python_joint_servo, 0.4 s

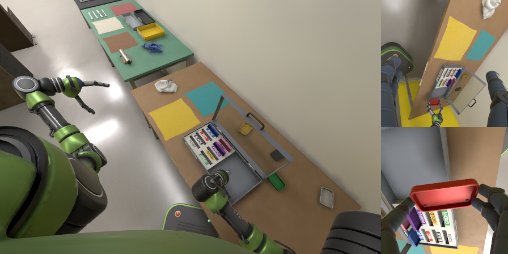R joints -56 -21 121 -52 -103 -84, 308 -82 976, 20 -7 -98, -64 74 -18, 91, tips 0 -55 146, 12 57 147, -12 50 147. L joints 55 34 84 75 -102 130, 525 553 1207, 31 -45 -84, 78 -39 49, 126, tips 0 75 145, 12 -74 147, -12 -74 147. Torso joints 782. Base. Camera 100 15 1774, 52 10 -85, 19 -98 0
right.servo_j([-0.984, -0.362, 2.104, -0.906, -1.805, -1.464])
right.gripper.move(0.091)
right.move_thumb(0.000, -0.055, 0.146)
right.move_index(0.012, 0.057, 0.147)
right.move_middle(-0.012, 0.050, 0.147)
left.servo_j([0.962, 0.587, 1.471, 1.307, -1.785, 2.265])
left.gripper.move(0.126)
left.move_thumb(0.000, 0.075, 0.145)
left.move_index(0.012, -0.074, 0.147)
left.move_middle(-0.012, -0.074, 0.147)
torso.move(0.782)
base.move(0.000, 0.000, 0.000)

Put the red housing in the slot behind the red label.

right.servo_j([-0.950, -0.157, 1.917, -1.017, -1.687, -1.805])
right.gripper.move(0.076)
right.move_thumb(0.000, -0.045, 0.147)
right.move_index(0.012, 0.044, 0.148)
left.servo_j([0.962, 0.587, 1.473, 1.308, -1.785, 2.266])
